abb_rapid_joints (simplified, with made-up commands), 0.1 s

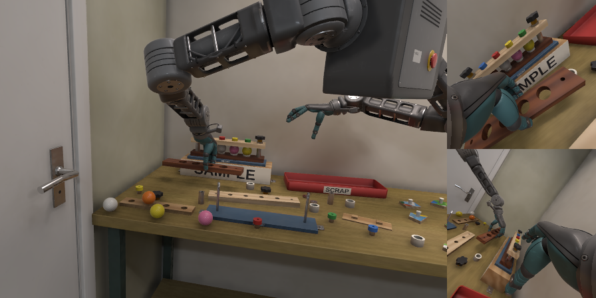R joints -44 31 25 139 83 -44 -47, 355 -263 1098, 38 32 -87, 67 55 50, 96, tips 15 -12 123, 21 106 124, 4 106 125, -13 107 122. L joints 67 32 -99 84 76 -32 -7, 545 47 944, -1 1 -100, -50 87 1, 48, tips 16 -15 124, 21 -77 125, 4 -78 125, -12 -77 122. Torso joints 526. Base. Camera -300 793 1263, 70 -68 -22, -68 -73 6
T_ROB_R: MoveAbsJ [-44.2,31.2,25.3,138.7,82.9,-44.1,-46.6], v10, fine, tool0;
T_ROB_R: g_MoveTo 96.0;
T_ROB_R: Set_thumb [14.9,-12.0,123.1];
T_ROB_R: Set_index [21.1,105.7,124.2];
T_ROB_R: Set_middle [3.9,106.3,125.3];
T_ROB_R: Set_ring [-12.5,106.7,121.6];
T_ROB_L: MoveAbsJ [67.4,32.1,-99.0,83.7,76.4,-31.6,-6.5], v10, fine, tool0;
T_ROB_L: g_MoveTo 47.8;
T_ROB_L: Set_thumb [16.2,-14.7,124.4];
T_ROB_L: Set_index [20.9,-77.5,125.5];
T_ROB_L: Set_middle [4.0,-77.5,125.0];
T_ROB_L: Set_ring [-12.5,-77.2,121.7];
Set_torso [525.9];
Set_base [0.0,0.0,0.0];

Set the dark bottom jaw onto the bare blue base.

T_ROB_L: MoveAbsJ [68.3,32.8,-98.5,85.1,76.4,-32.8,-5.8], v150, fine, tool0;
T_ROB_L: g_MoveTo 33.0;
T_ROB_L: Set_thumb [19.5,-59.5,108.8];
T_ROB_L: Set_index [20.1,-50.5,118.5];
T_ROB_L: Set_middle [4.5,-62.7,120.9];
T_ROB_L: Set_ring [-12.5,-70.5,120.8];
